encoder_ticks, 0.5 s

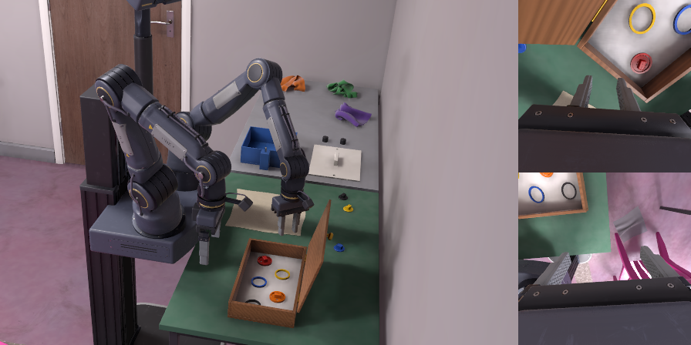R joints 24 -9 -4 114 -20 66 -22, 278 -403 1056, 0 0 -100, 0 -100 0, 110. L joints -26 52 6 95 -30 48 -1, 441 -24 886, 0 0 -100, -81 -59 0, 38. Torso joints 535. Base. Camera 558 -1640 1968, -12 87 -48, 98 17 7
2326,1946,2000,3349,1822,2800,1798,110,1753,2645,2113,3123,1705,2590,2037,38,535,0,0,2048

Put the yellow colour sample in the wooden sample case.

2326,1945,1999,3349,1822,2800,1798,110,1913,2605,2083,3094,1710,2596,1917,43,535,0,0,2048
